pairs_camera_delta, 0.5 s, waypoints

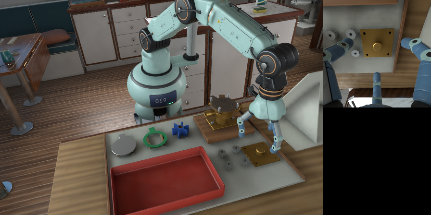R 310 88 727, 9 82 57, 95 9 -29, 100, tips 0 -58 147, 51 29 147, -51 29 146. Base. Camera 593, -8 -82 -56

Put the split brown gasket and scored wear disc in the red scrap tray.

position x=-32 y=-81 z=-5 rotation rx=+0.1 ry=-0.1 rz=+0.1 grip=+2 thumb thumb_x=+0 thumb_y=-1 thumb_z=+0 index index_x=+1 index_y=+1 index_z=+0 middle middle_x=-1 middle_y=+1 middle_z=+0
